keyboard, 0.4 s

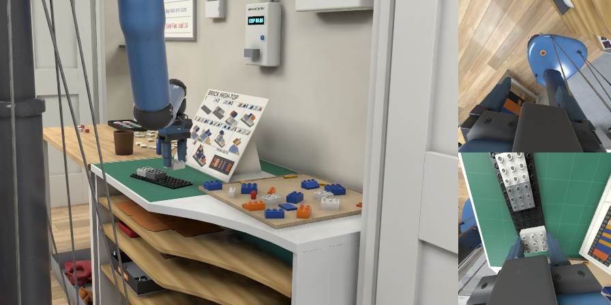R -168 380 1762, 0 100 -1, 72 0 69, 46. L -573 352 1535, -2 100 -8, 90 -1 -43, 94. Base. Camera 451, 0 19 98, 100 -1 0

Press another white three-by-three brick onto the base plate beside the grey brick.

R> a24 f29 w8 q2 x10
